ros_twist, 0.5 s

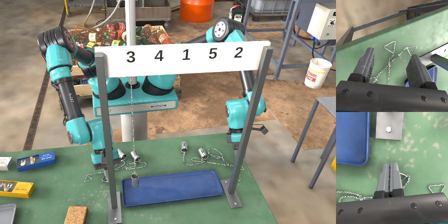R 735 -189 20, 49 10 -87, 20 -98 0, 1. L 746 336 55, 41 9 -91, 82 -47 33, 60. Camera 1525 -183 910, -78 21 -60, 23 97 4

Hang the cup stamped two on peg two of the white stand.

right_twist: {linear: {x: 0.003, y: -0.007, z: 0.028}, angular: {x: -0.01, y: 0.00, z: -0.19}}
right_gripper: {position: 0.000}
left_twist: {linear: {x: 0.000, y: 0.000, z: 0.000}, angular: {x: 0.00, y: 0.00, z: 0.00}}
left_gripper: {position: 0.060}
